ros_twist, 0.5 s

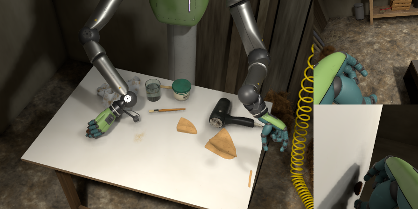R 616 -263 22, 7 -86 -51, 100 8 0, 27, tips 15 18 124, 15 75 125, 6 43 75, -10 40 66, -21 39 60. L 631 506 157, 51 10 -85, 20 -98 0, 26, tips 15 -19 124, 15 -76 125, 7 -44 74, -10 -40 66, -21 -40 59. Camera 1560 391 1287, -66 -23 -72, -29 96 -5

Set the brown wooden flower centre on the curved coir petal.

right_twist: {linear: {x: 0.000, y: 0.000, z: -0.013}, angular: {x: 0.00, y: 0.00, z: 0.00}}
right_gripper: {position: 0.025}
right_thumb: {thumb_x: 0.000, thumb_y: 0.005, thumb_z: 0.000}
right_index: {index_x: 0.000, index_y: -0.006, index_z: 0.000}
right_middle: {middle_x: 0.000, middle_y: 0.000, middle_z: 0.000}
right_ring: {ring_x: 0.000, ring_y: 0.000, ring_z: 0.000}
right_little: {little_x: 0.000, little_y: 0.000, little_z: 0.000}
left_twist: {linear: {x: 0.000, y: 0.000, z: 0.000}, angular: {x: 0.00, y: 0.00, z: 0.00}}
left_gripper: {position: 0.026}
left_thumb: {thumb_x: 0.000, thumb_y: 0.000, thumb_z: 0.000}
left_index: {index_x: 0.000, index_y: 0.000, index_z: 0.000}
left_middle: {middle_x: 0.000, middle_y: 0.000, middle_z: 0.000}
left_ring: {ring_x: 0.000, ring_y: 0.000, ring_z: 0.000}
left_little: {little_x: 0.000, little_y: 0.000, little_z: 0.000}
